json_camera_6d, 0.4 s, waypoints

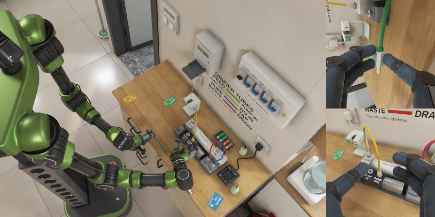R 130 168 1498, 44 -49 75, 88 42 -25, 34, tips 0 -26 145, 12 26 147, -12 25 147. L -67 154 1692, 71 -25 65, -36 67 65, 8, tips 0 11 144, 12 -15 147, -12 -14 146. Base. Camera 2511, -1 -49 -87
{"right": {"position": [0.130, 0.168, 1.498], "rotation": [0.191, -0.765, -0.615, 0.876, 0.416, -0.245], "gripper": 0.034, "thumb": [0.000, -0.026, 0.145], "index": [0.012, 0.026, 0.147], "middle": [-0.012, 0.025, 0.147]}, "left": {"position": [-0.067, 0.154, 1.692], "rotation": [0.603, 0.697, -0.389, -0.358, 0.672, 0.648], "gripper": 0.008, "thumb": [0.000, 0.011, 0.144], "index": [0.012, -0.015, 0.147], "middle": [-0.012, -0.014, 0.146]}, "base": [0.000, 0.000, 0.000]}

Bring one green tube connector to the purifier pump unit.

{"right": {"position": [0.130, 0.168, 1.498], "rotation": [0.191, -0.765, -0.615, 0.876, 0.416, -0.245], "gripper": 0.035, "thumb": [0.000, -0.027, 0.145], "index": [0.012, 0.026, 0.146], "middle": [-0.012, 0.026, 0.147]}, "left": {"position": [-0.068, 0.142, 1.668], "rotation": [0.537, 0.688, -0.488, -0.079, 0.617, 0.783], "gripper": 0.000, "thumb": [0.000, -0.012, 0.131], "index": [0.012, 0.006, 0.137], "middle": [-0.012, 0.008, 0.136]}, "base": [0.000, 0.000, 0.000]}
